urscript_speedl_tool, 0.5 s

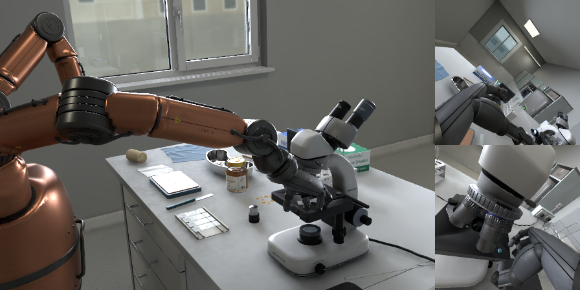R 165 425 853, 1 98 20, 100 0 -7, 22, tips 14 15 91, 14 63 91, 5 37 62, -8 34 56. L -226 311 1334, 72 -11 -69, -70 -9 -71, 81, tips 13 10 103, 18 -89 104, 3 -89 105, -11 -90 102. Camera 573, -2 30 95, 100 5 0

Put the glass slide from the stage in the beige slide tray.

speedl(in_tool([-0.012, -0.001, -0.010, 0.00, 0.00, 0.00]), a=5) # right
rq_move(184) # right
set_thumb([0.000, 0.000, 0.000]) # right
set_index([0.000, 0.000, 0.000]) # right
set_middle([0.000, 0.000, 0.000]) # right
set_ring([0.000, 0.000, 0.000]) # right
speedl(in_tool([0.000, 0.000, 0.000, 0.00, 0.00, 0.00]), a=5) # left
rq_move(0) # left
set_thumb([0.000, 0.000, 0.000]) # left
set_index([0.000, 0.000, 0.000]) # left
set_middle([0.000, 0.000, 0.000]) # left
set_ring([0.000, 0.000, 0.000]) # left
